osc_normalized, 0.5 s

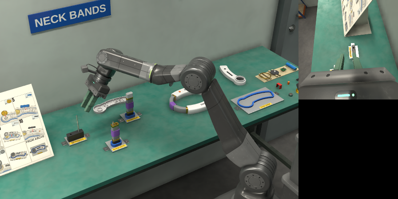R 604 439 970, 0 58 -81, 100 -1 -1, 26. Base. Camera -733 936 1974, 71 -42 -57, -51 -86 0

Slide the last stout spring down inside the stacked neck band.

[0.149, 0.134, -0.055, 0.002, -0.008, 0.004, 0.53, 0.000, 0.000, 0.000]
